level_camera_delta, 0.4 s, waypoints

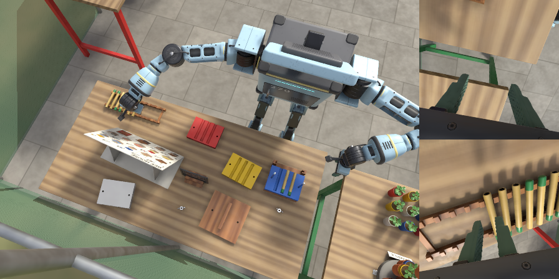R -462 1462 701, -15 95 27, -91 -24 33, 20. L 574 1426 350, -1 100 0, 34 0 94, 62. Base. Camera 1540, -3 94 33, 100 3 0

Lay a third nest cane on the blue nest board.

R491549522499499501500 L500500500500500500500 B500500500
